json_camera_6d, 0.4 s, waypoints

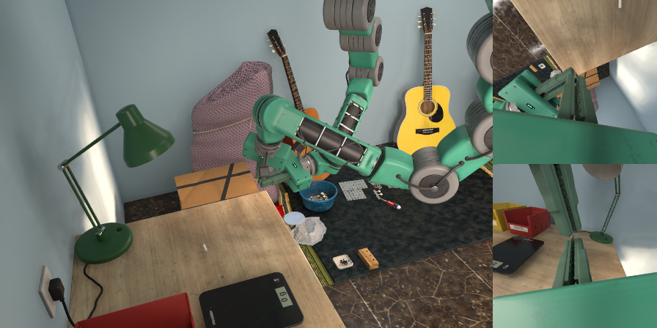R 32 53 1200, -89 30 -35, -45 -72 53, 3. L 39 39 1189, -10 63 77, -92 -35 17, 4. Base. Camera 1721, -9 -85 -52
{"right": {"position": [0.032, 0.053, 1.200], "rotation": [0.094, -0.633, -0.768, -0.450, -0.716, 0.534], "gripper": 0.003}, "left": {"position": [0.039, 0.039, 1.189], "rotation": [-0.375, 0.692, -0.617, -0.922, -0.348, 0.170], "gripper": 0.004}, "base": [0.000, 0.000, 0.000]}

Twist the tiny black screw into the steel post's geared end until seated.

{"right": {"position": [0.031, 0.053, 1.201], "rotation": [0.085, -0.626, -0.775, -0.450, -0.718, 0.530], "gripper": 0.001}, "left": {"position": [0.039, 0.039, 1.189], "rotation": [-0.967, 0.128, -0.221, -0.239, -0.763, 0.601], "gripper": 0.000}, "base": [0.000, 0.000, 0.000]}
